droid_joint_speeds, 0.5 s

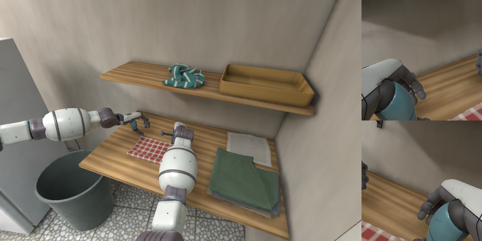R joints 60 12 -21 63 35 -44 6, 972 -115 840, 24 33 -91, 96 9 28, 40, tips 21 28 153, 30 88 154, 6 88 154. L joints 80 28 -73 63 46 -24 46, 973 88 846, 24 -36 -90, -95 8 -29, 40, tips 21 -28 153, 30 -88 154, 5 -88 154. Torso joints 502. Base. Camera 246 -393 1504, 78 26 -57, 33 -94 2

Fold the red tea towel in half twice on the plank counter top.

[-0.03, 0.02, 0.01, 0.14, -0.05, -0.03, 0.05, 0.67, 0.000, 0.000, 0.000, 0.000, 0.000, 0.000, 0.000, 0.000, 0.000, -0.02, 0.04, 0.07, 0.12, -0.13, -0.05, 0.08, 0.67, 0.000, 0.000, 0.000, 0.000, 0.000, 0.000, 0.000, 0.000, 0.000, 0.000, 0.000, 0.000, 0.000]
